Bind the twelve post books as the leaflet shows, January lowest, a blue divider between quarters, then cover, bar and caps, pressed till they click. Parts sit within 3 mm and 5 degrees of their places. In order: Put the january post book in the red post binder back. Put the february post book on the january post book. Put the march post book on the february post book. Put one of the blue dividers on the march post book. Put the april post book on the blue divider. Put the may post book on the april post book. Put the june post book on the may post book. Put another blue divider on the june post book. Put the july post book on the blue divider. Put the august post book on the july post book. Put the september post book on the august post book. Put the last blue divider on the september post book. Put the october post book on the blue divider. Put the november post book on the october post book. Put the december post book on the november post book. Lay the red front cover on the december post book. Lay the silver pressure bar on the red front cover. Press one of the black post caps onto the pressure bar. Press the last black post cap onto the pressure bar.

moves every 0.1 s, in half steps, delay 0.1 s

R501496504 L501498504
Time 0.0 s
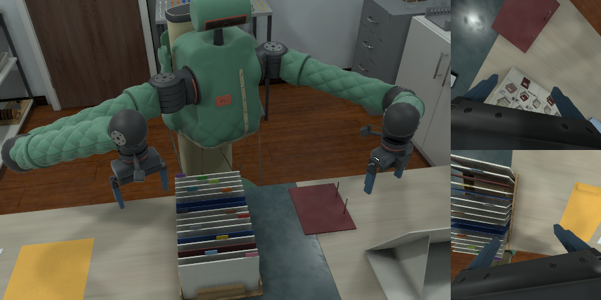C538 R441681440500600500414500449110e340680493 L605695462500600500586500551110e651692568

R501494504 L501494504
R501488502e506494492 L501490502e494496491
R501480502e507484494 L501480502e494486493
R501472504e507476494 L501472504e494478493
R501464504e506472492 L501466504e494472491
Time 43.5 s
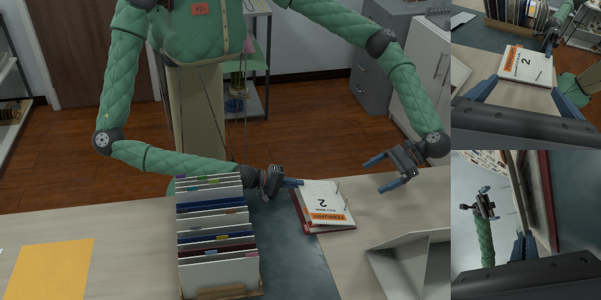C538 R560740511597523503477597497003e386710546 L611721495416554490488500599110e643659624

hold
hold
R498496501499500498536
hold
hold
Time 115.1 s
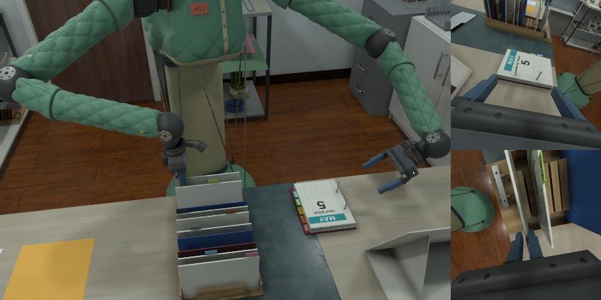C538 R458717493509600501513500401012e333640526 L610721495417554490488500599110e643659624

hold
R501494502
R501486502
R499472504
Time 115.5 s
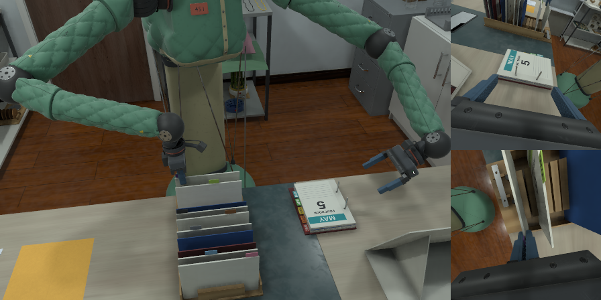C538 R458717493509600501513500401003e333640526 L610721495417554490488500599110e643659624

R499446504
R501422504
R501400502
R501386502e503462487
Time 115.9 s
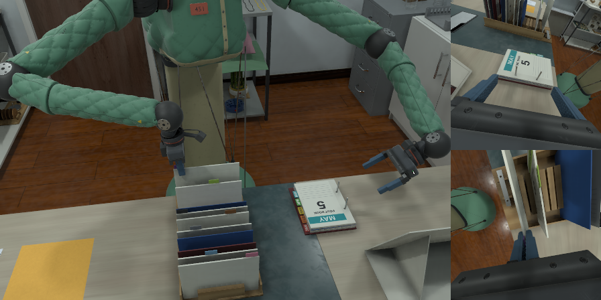C538 R458705494508600501513500401003e332637526 L610721495417554490488500599110e643659624

R499384502e505460486
R501386502e507464486
R507396504
R518406506503504497500
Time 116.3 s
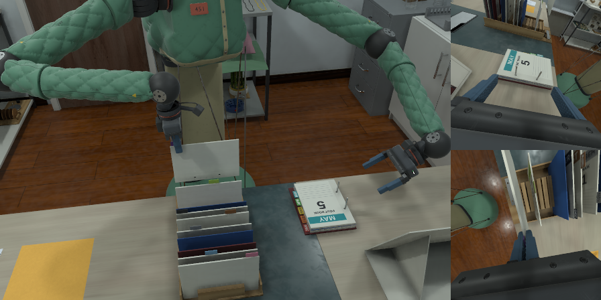C538 R458682493509600501513500401003e331628525 L610721495416554490488500599110e643659624

R542420512507508494500
R567434518512512491500
R587450523517518487500
R593470525522522482500e565516458
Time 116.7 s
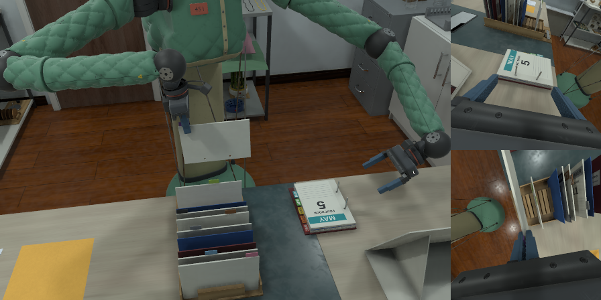C538 R468667496513599506507506400003e337625520 L610721495417554490488500599110e643659624

R590488526524524479500
R583500524524526479500
R574510522524526481500
R569516519524526481500
